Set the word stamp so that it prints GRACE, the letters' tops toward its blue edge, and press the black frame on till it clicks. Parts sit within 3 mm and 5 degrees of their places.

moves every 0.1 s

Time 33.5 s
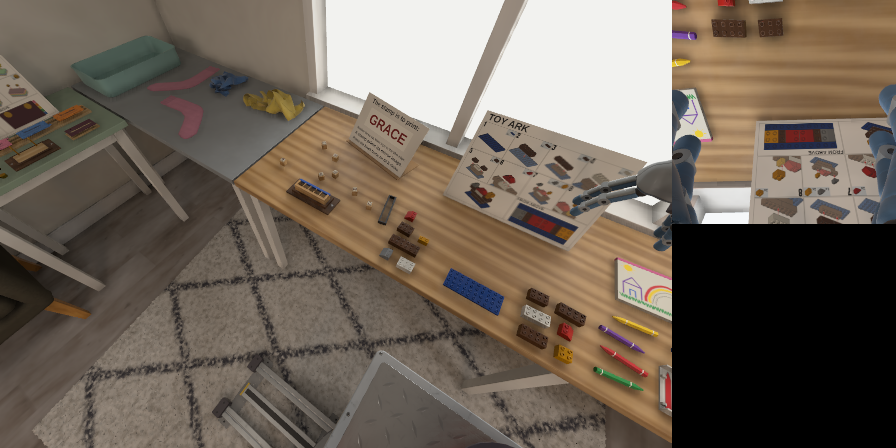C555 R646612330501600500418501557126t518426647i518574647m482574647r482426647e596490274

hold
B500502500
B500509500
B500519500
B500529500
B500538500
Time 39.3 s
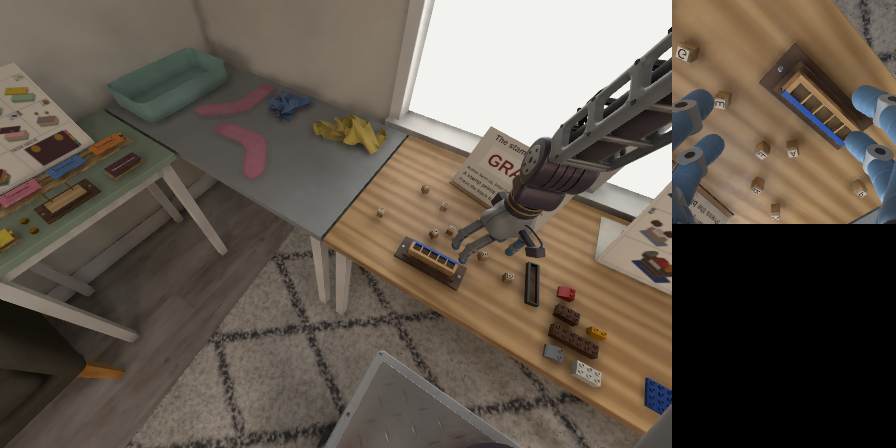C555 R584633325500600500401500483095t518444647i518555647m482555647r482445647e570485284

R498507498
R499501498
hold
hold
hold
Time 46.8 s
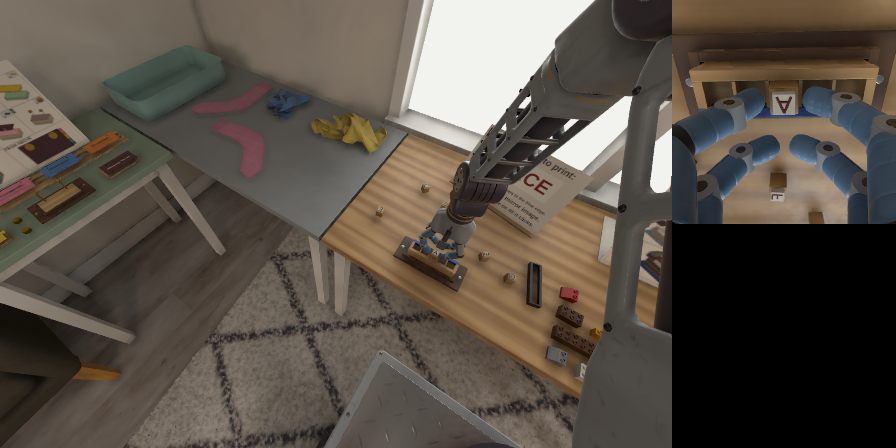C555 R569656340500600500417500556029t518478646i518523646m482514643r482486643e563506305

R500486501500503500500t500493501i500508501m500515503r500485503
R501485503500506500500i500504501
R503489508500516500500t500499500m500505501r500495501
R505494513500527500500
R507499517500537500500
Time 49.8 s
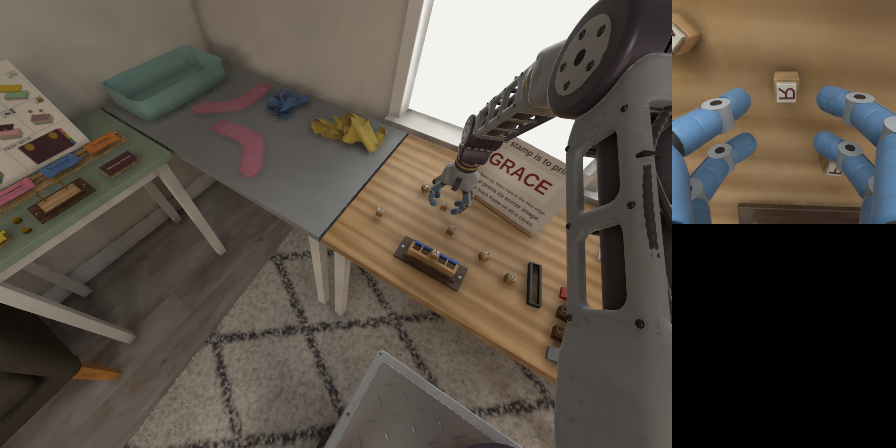C555 R585660381500600500586500449044t518470647i518530647m482530647r482471647e570529317

R501516498500501500500t500509500i500491500m500491500r500509500
R501511499t500511500i500489500m500489500r500511500
R500506500t500511500i500488500m500489500r500512500
Rt500503499i500497499m500498499r500502499
Rt500506498i500491497m500491497r500509497
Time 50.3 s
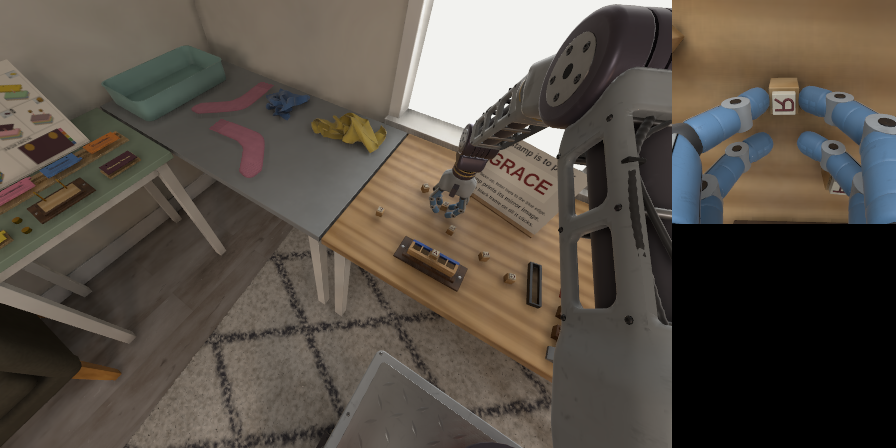C555 R586665380500600500585500448018t518483647i518518647m482517647r482484647e571533318

Rt500512495i500483493m500483493r500516493
Rt500518493i500475489m500475489r500524489
Rm500481491r500519491
Ri500476489m500487494
R500498500
R500491500r500513494
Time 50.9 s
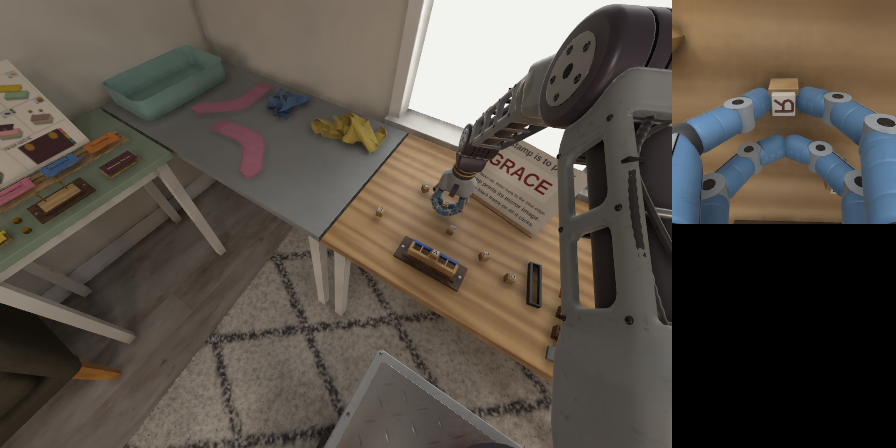C555 R586665380500600500585500448014t518485646i518515646m482506642r482495642e571533318

R500482498500498500500
R498474491500492500500
R496470481500484500500
R494470468500473500500
R492475457500464500500
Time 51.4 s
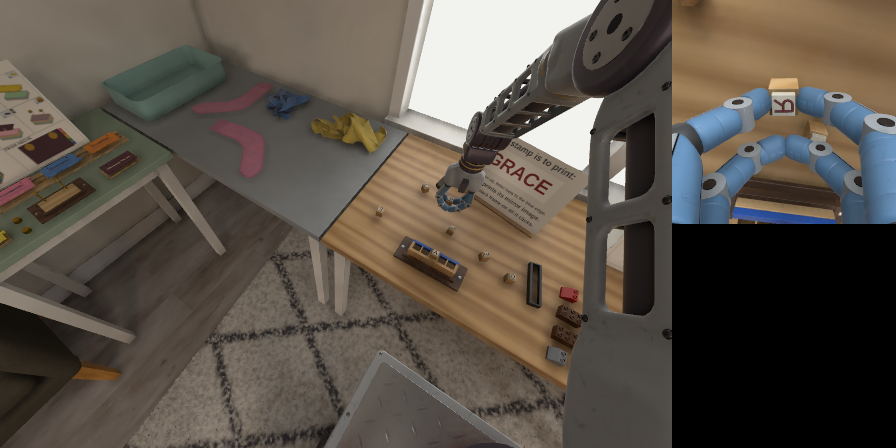C555 R584652373500600500595500468014t518485646i518515646m482506642r482495642e570519312

R490483450500458500500
R490490448500455500500
R490495447499454500500
R490498448499454500500
R490500450499456500500
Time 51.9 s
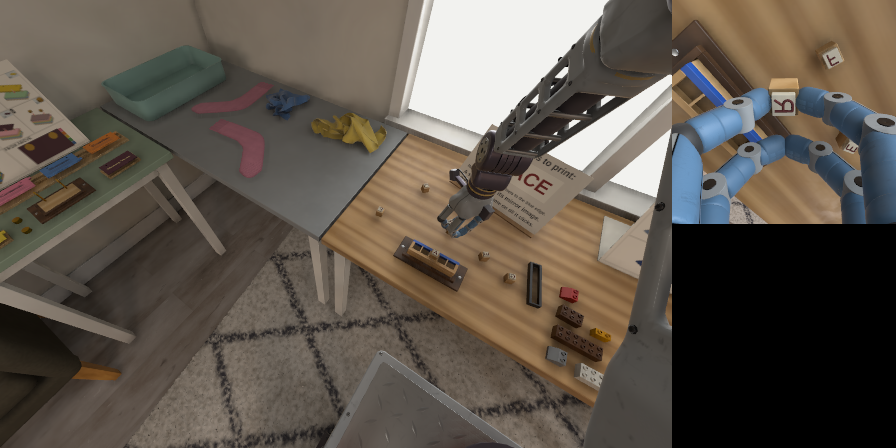C555 R579647347500600500590500544014t518485646i518515646m482506642r482495642e567502301

R491501454500460500500
R493506463500468500500
R495511473499477500500
R497514486499487500500
R498513495
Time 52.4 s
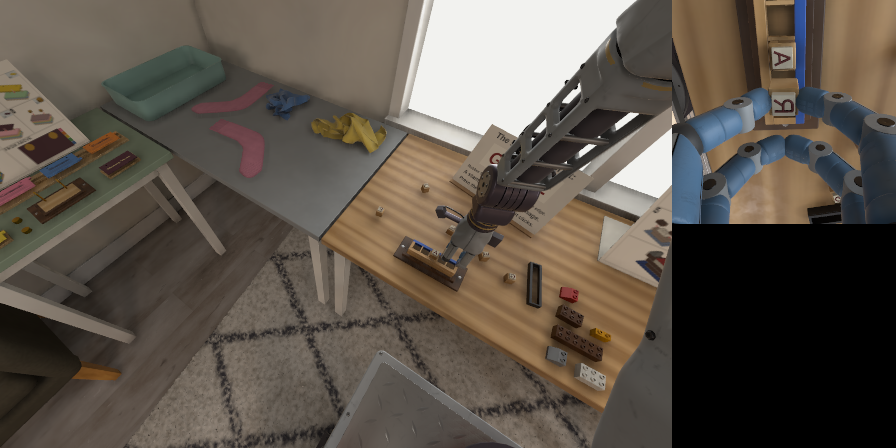C555 R575651330500600500557500582014t518485646i518515646m482506642r482495642e567499299

R500509500
R500504501
hold
hold
R500501500
R501503500
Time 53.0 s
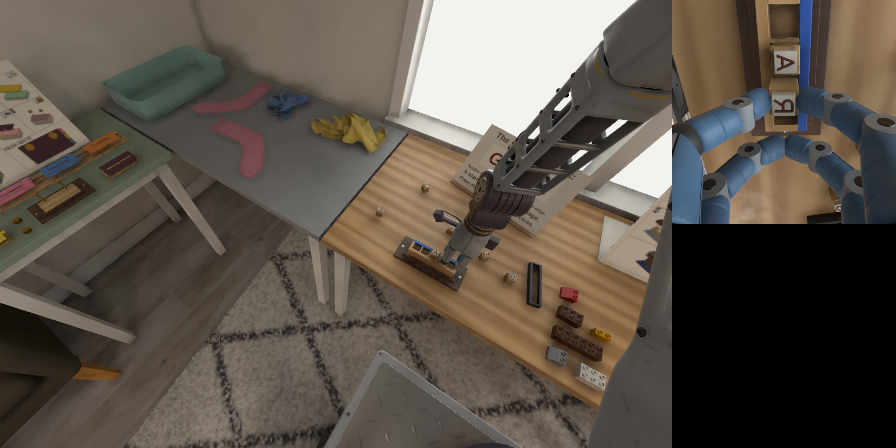C555 R575653330500600500557500582014t518485646i518515646m482506642r482495642e567501300

R501505500
R501506500500499500500
R500506500
R500506500
R500505500
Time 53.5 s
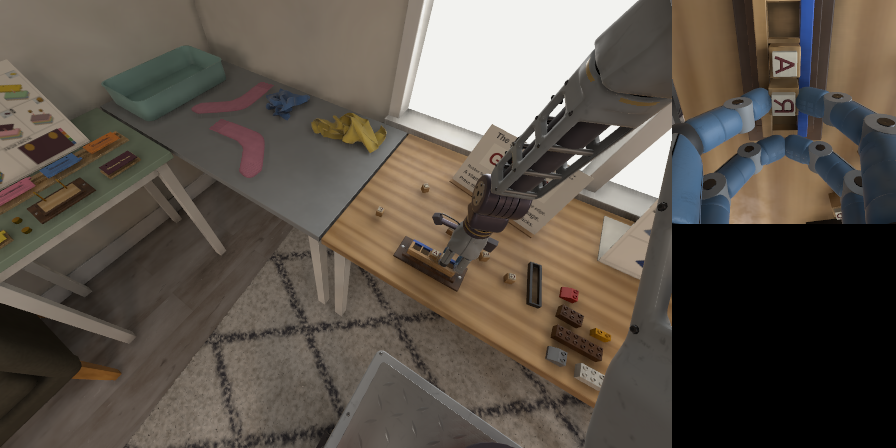C555 R575656330500600500556500583014t518485646i518515646m482506642r482495642e568503302

R500504500
hold
hold
hold
R500501500t500511496i500484494m500491496r500509496
Rt500503499i500496499m500498499r500502499
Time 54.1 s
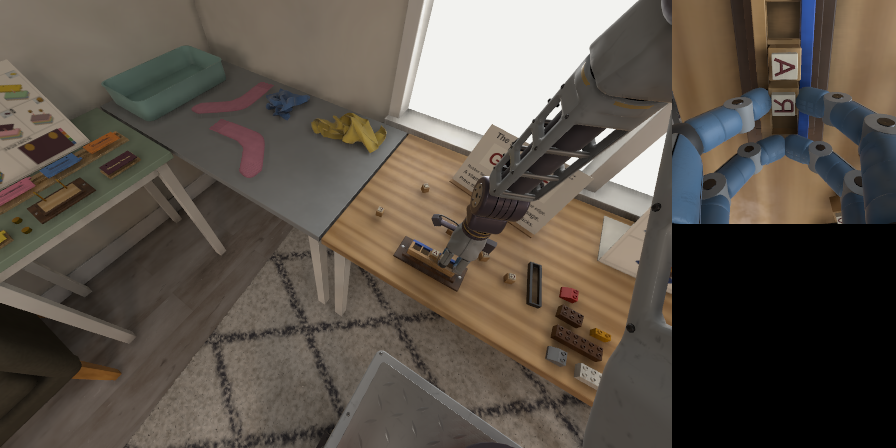C555 R575657330500600500556500583015t518485646i518516646m482506643r482495643e568504303

Rt500499500i500501500m500501500r500499500
hold
Rt500499500m500501500r500499500
Rt500499500i500500499
Rt500496500i500503500m500503500r500497500
Rt500491500i500509500m500511502r500488502
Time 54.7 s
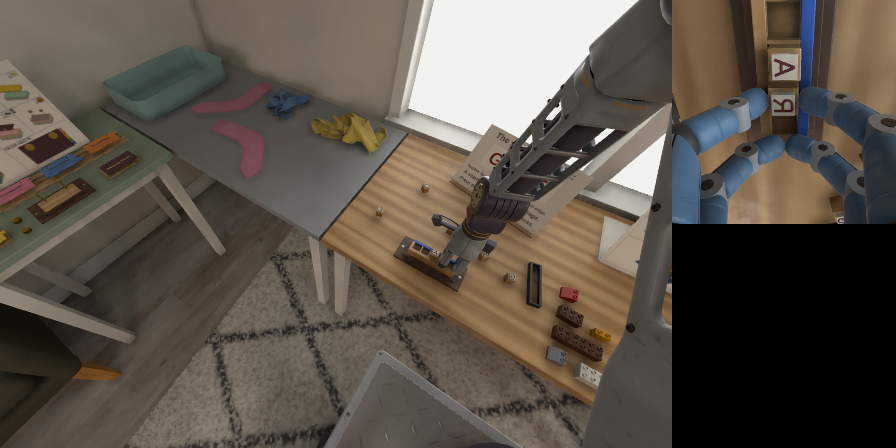C555 R575657330500600500556500583020t518482646i518518646m482508643r482492643e568504303

R500496500t500489500i500512501m500517503r500483503
R501491500t500490500i500511501m500518503r500482503
R506488499500499500500t500495500i500506500m500513502r500487502
R514490498500498500500i500502500
R527494495500495500500r500496500
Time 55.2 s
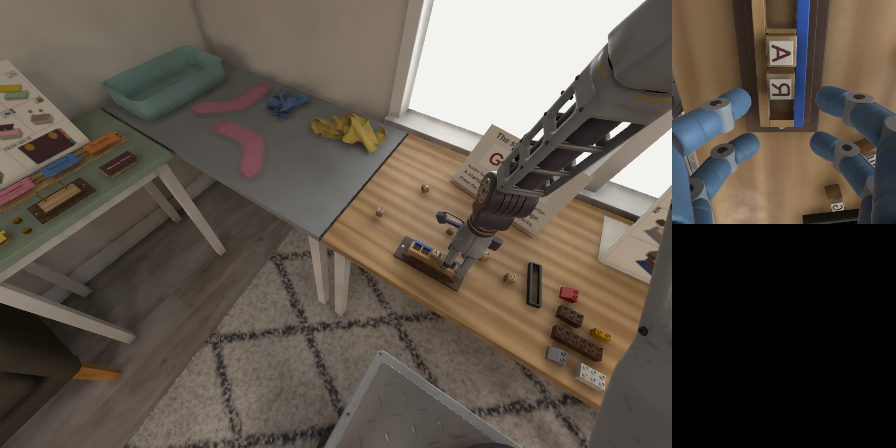C555 R578653329500600500555500584044t518470646i518530646m482528646r482472646e570501300

R540498493500493500500m500502500r500498500
R552500491500491500500
R558500490500490500500
R560500489500489500500
R558501489500490500500
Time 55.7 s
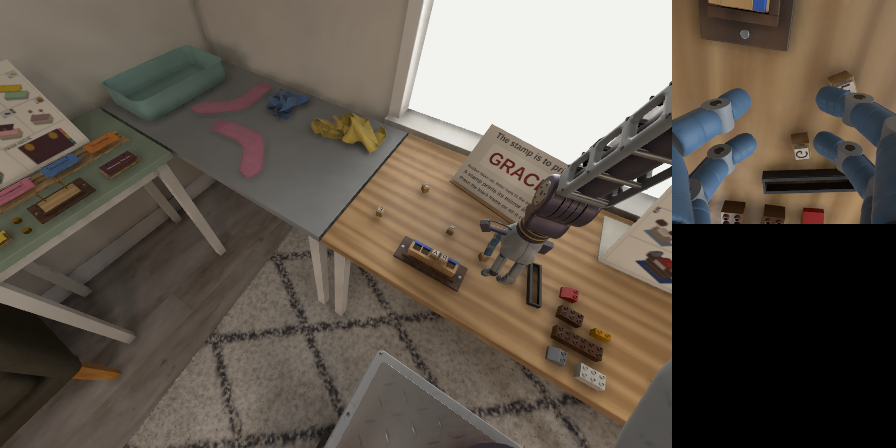C555 R604653325500600500541500591044t518470646i518530646m482530646r482471646e587502294

R550506491500491500500
R539510493500493499500
R524514496500495499500
R512515498
R504510499
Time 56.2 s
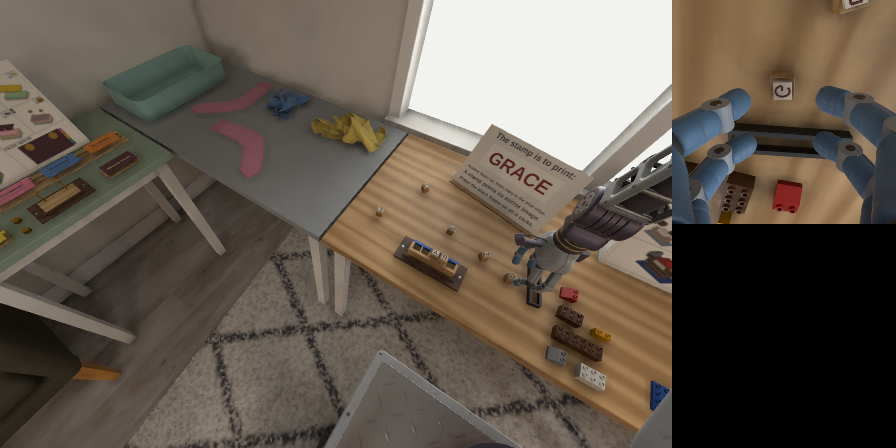C555 R621657321500600500531500595044t518470646i518530646m482530646r482470646e599508292

hold
hold
R500500501
R500501501t500501500i500499500m500498500r500501500
R500508500t500505500i500495500m500495500r500505500
R499514499t500508500i500492500m500492500r500508500
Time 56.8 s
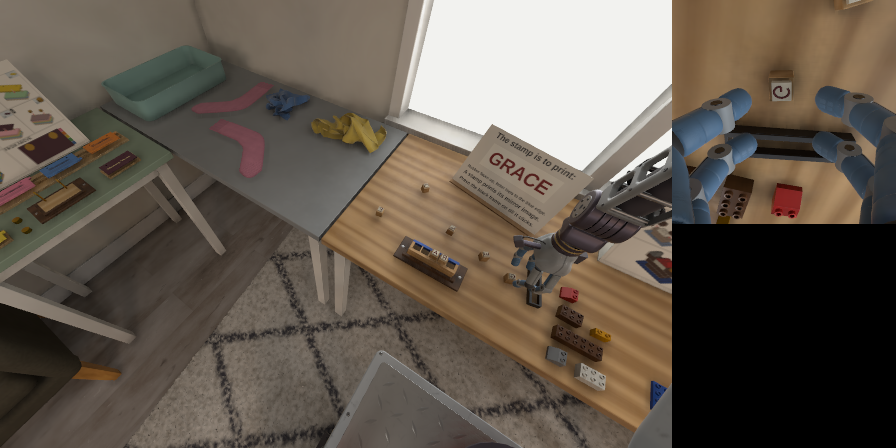C555 R622659321500600500531500595043t518471646i518529646m482529646r482471646e600510292

R499515499t500510500i500489500m500489500r500511500
R500510500t500511500i500488500m500488500r500512500
R500505500m500492500r500508500
Rt500505499i500493498m500493498r500507498
Rt500510496i500485494m500486494r500514494
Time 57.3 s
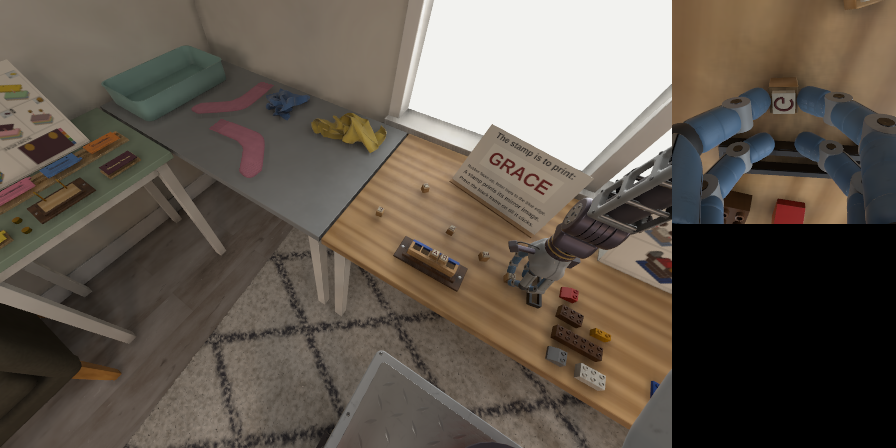C555 R621664321500600500531500595017t518484647i518517647m482515646r482485646e601513294

Rt500516493i500477489m500479490r500521490
Rt500516493i500477489m500481491r500519491
Rt500517493i500476490
hold
R500499500m500487494r500513494
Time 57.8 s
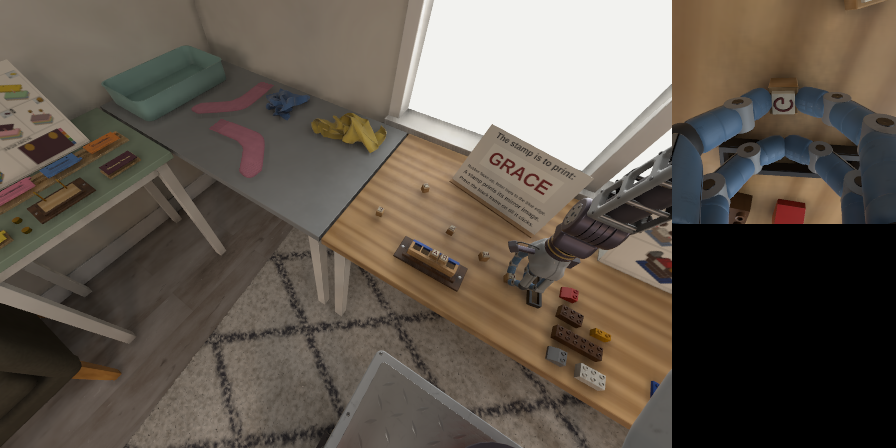C555 R621665321500600500531500595014t518485646i518515646m482506642r482495642e601513294

R499491500500501500500i500476489
R496482501
R486475502500503500500
R472473504500506500500
R455477505500509500500
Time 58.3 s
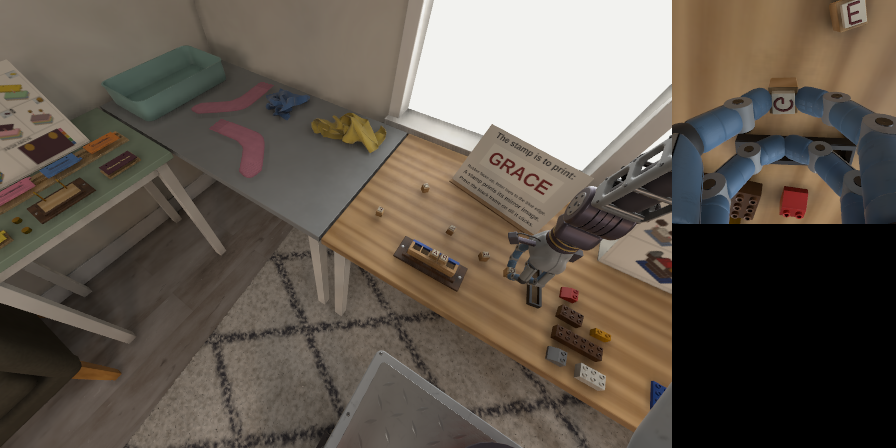C555 R615656322500600500535500594014t518485646i518515646m482506642r482495642e595505292

R445485507500511500500
R441493508499511500500
R444498507499511501500
R453500506500510501500
R462501504500508501500
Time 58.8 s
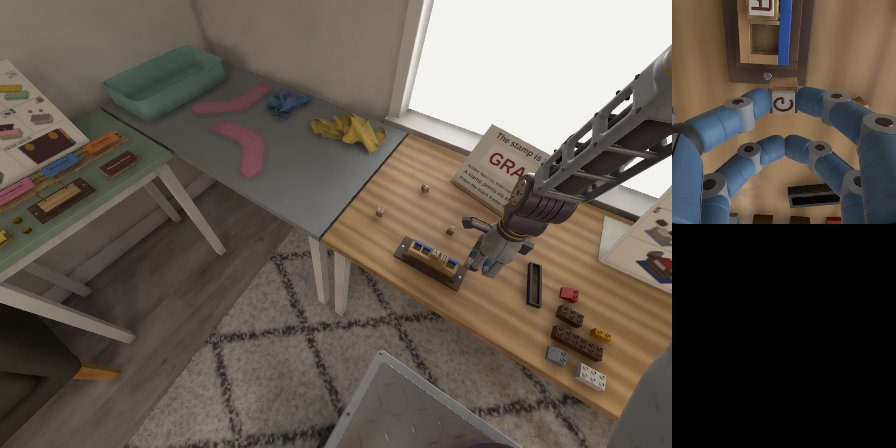C555 R588651326500600499552500585014t518485646i518515646m482506642r482495642e576500296

R474503503500505500500
R484505502500503500500
R494504501
hold
hold
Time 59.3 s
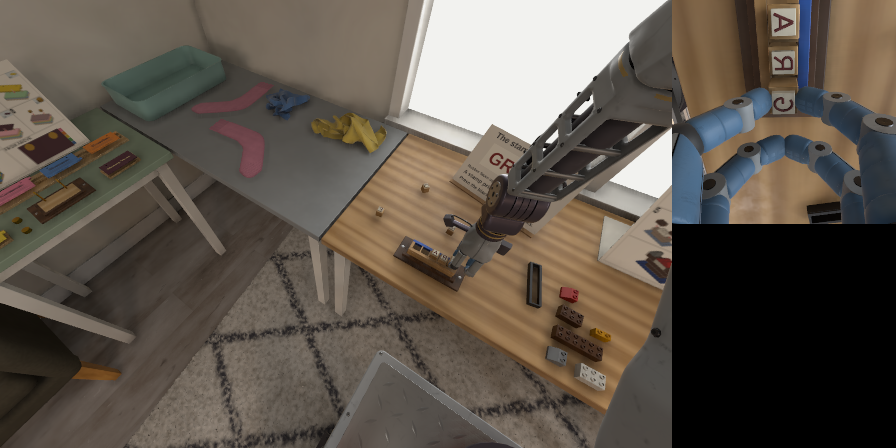C555 R580653327500600499556500583014t518485646i518515646m482506642r482495642e571500299

R500500500
hold
R500501500
R500502500
R500504500
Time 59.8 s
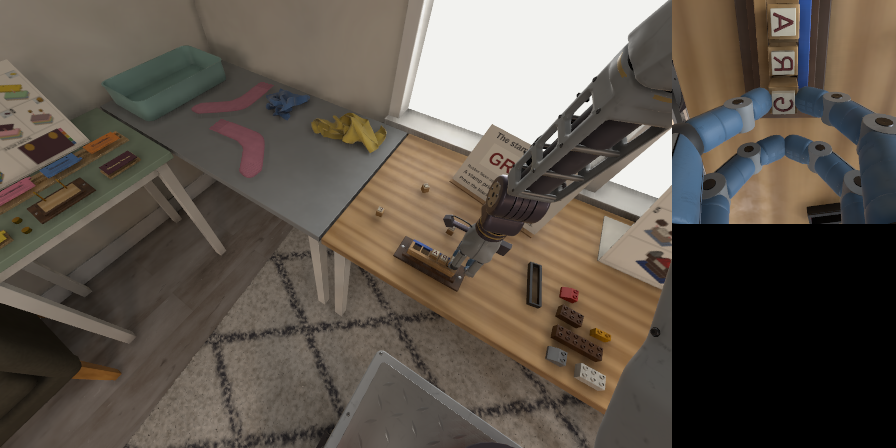C555 R580653327500600499556500583014t518485646i518515646m482506642r482495642e571501299

R500505500
R500506500
R500506500
R500505500
R500503500
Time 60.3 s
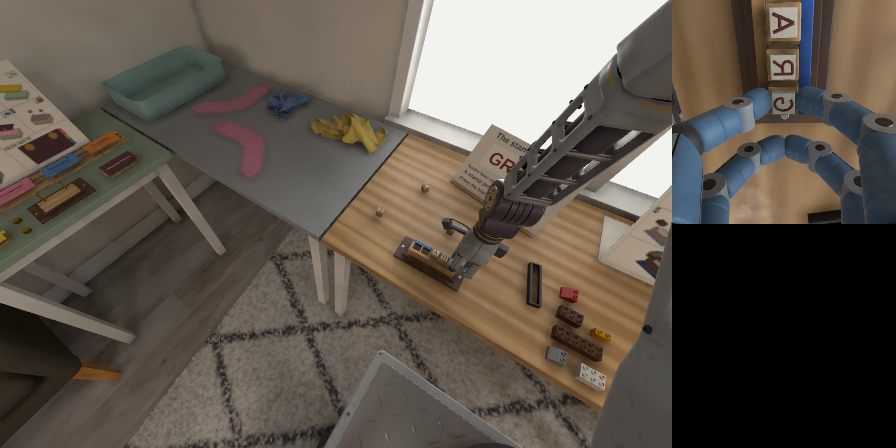C555 R580656327500600499556500583014t518485646i518515646m482506642r482495642e572503301

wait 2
R500501500t500515493i500478490m500488494r500512494
Rt500507498i500490497m500494498r500506498
R500501500t500499500i500500501m500500501r500500501
Ri500501500m500501500r500499500
hold
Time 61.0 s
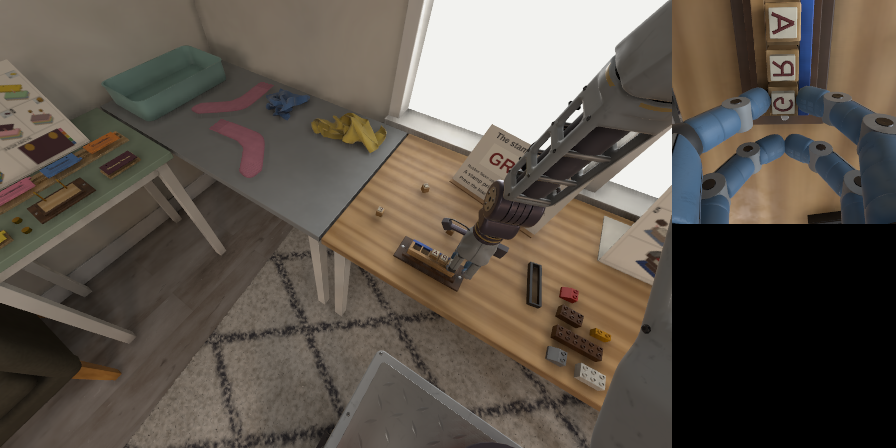C555 R580657327500600500556500583018t518483646i518517647m482507644r482493643e572503301

Rt500500499i500501499m500501499r500499499
Rt500498500i500501500m500502500r500498500
R500499500t500494500i500505500m500507501r500493501
R500495500t500490500i500509500m500514502r500486502
R500490501t500489500i500511500m500518503r500482503
R500486503500501500500i500509500m500516502r500484502
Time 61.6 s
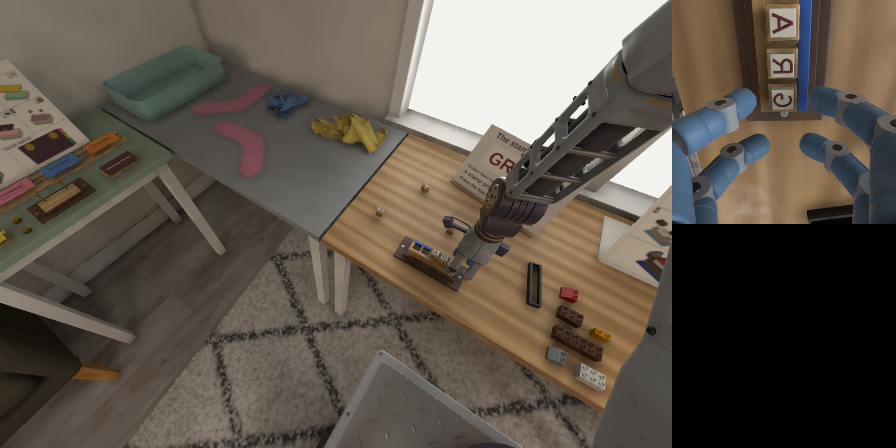C555 R580654327500600500556500583038t518472646i518526647m482522645r482478645e572502300

R500485507500503500500
R499489519500506500500m500505501
R498495533500510500500r500497501
R497499546500514500500
R496500553500517500500m500501500
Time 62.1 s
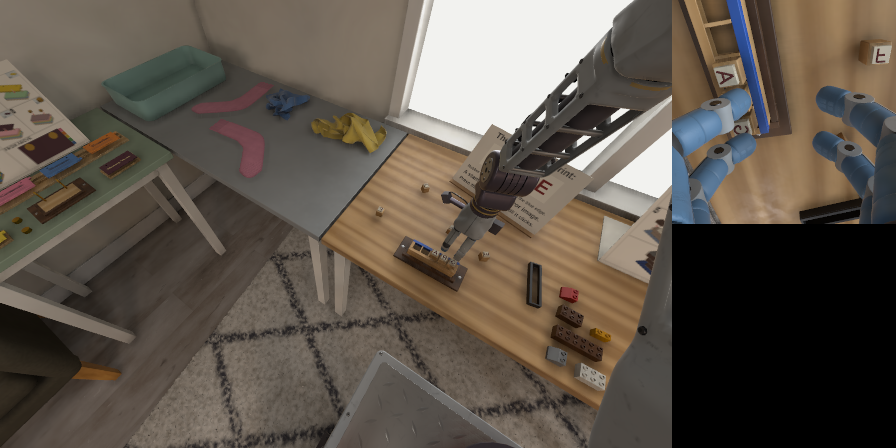C555 R580650342500600499569500572044t518470646i518530647m482529647r482470647e569502301

R496500557500518500500
R497500557500518500500
R497500556501518500500
R497501556501518500500
R496500556501518500500
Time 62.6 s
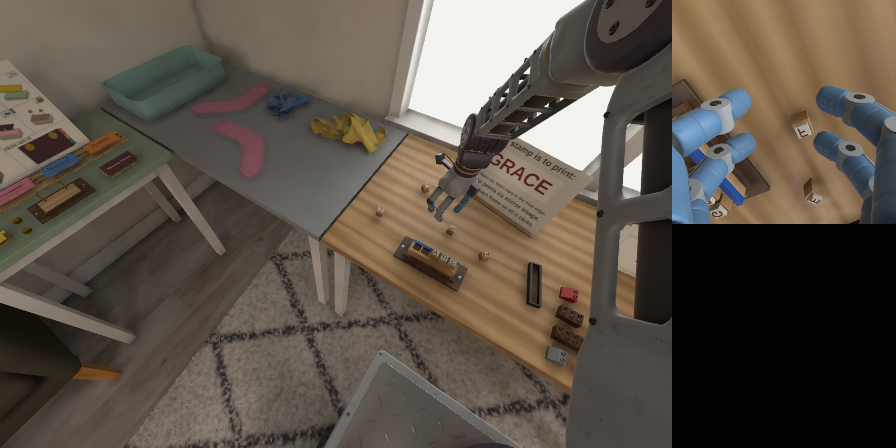C555 R578650368500600499587500549044t518470646i518530647m482530647r482470647e566514310

R496501556500518500500
R497503554500517500500
R497507552501516500500
R497511543501513500500
R498516532501510500500
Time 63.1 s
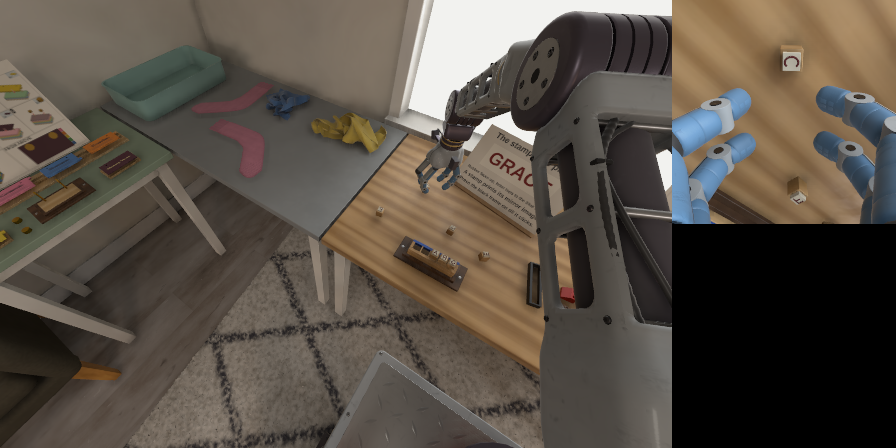C555 R577653395500600499598500521044t518470646i518530647m482530647r482470647e564534320

R500517518501506500500
R500516508
R500510503
R500504501
hold
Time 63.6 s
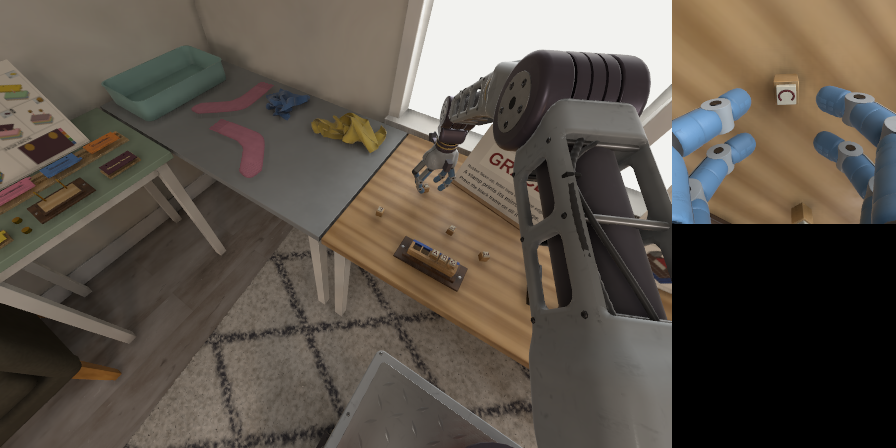C555 R577659400500600500599500516044t518470646i518530647m482530647r482470647e564544322

hold
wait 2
R501508499t500503500i500496500m500497500r500504500
R502515498500499500500t500506500i500493500m500493500r500508500
R502516498t500509500i500490500m500490500r500510500
R501510499t500511500i500489500m500488500r500511500
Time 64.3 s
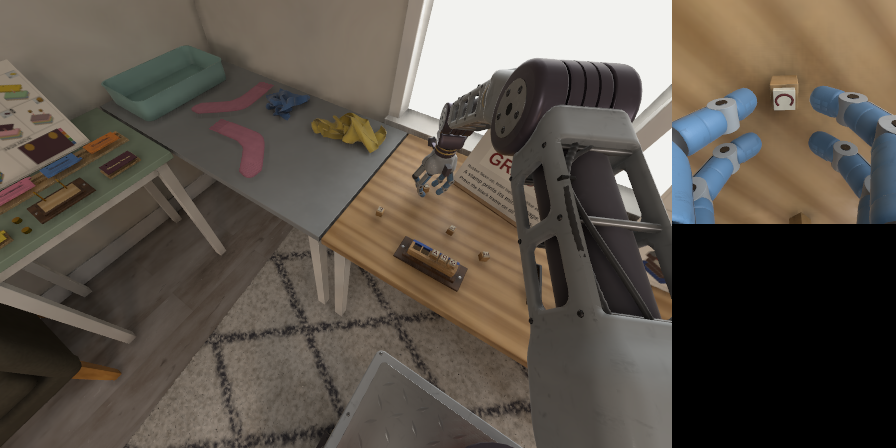C555 R577663399500600500599500517033t518476646i518524647m482525647r482476647e565546323

Rt500511500i500488500m500488500r500512500
Rt500501500i500497499m500497499r500504499
R500500500t500507498i500488496m500489496r500512496
Rt500513494i500481491m500482492r500518491
Rt500517493i500476489m500478490r500523489
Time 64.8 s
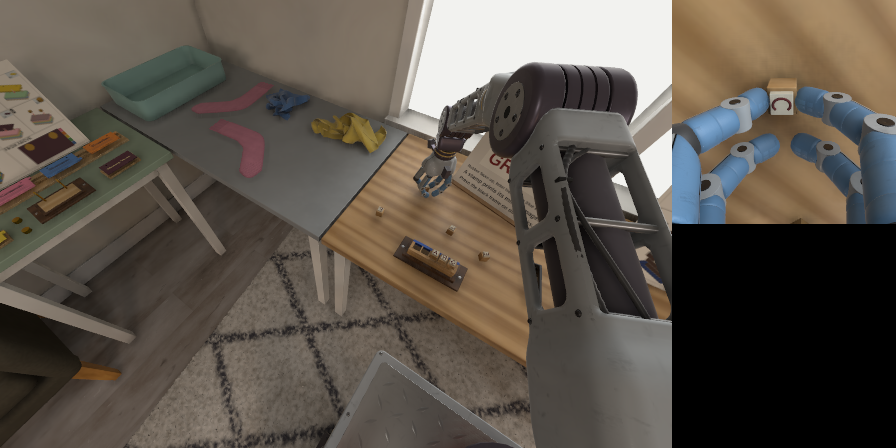C555 R577665399500600500599500517016t518483646i518515646m482512645r482488645e565547323

Rr500516492
Rt500516493i500476489
R500499500
R500491500500499500500i500477490
R500481498500497500500
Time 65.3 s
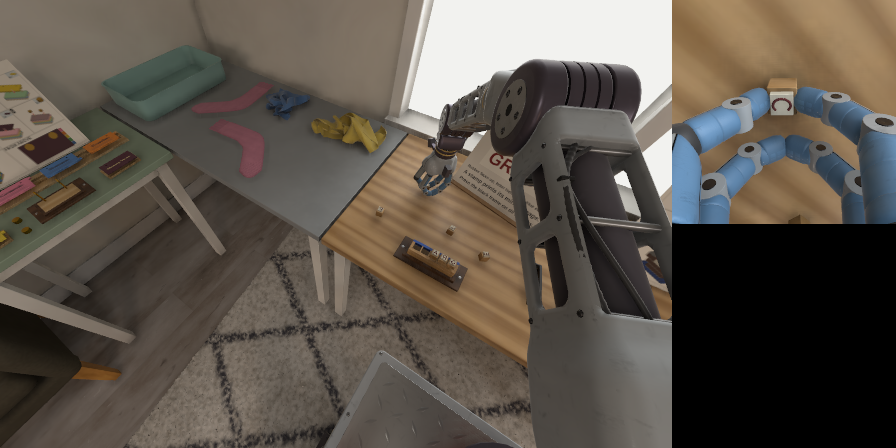C555 R577664399500600500598500518014t518484646i518514646m482506642r482495642e565546323

R498474494500488500500
R497474489500478500500
R494478483500466500500
R493484478500457500500
R492492476500452500500
